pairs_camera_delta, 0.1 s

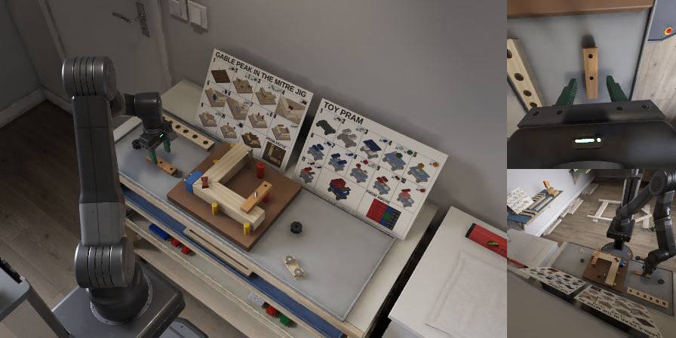R -318 -49 1573, 0 66 75, -56 62 -54, 56. Base. Camera 1226, 0 -66 -75

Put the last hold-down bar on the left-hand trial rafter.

position x=-8 y=+6 z=+15 rotation rx=+0.4 ry=+1.3 rz=+2.2 | base forward=+0 left=+0 turn_left=+0.0
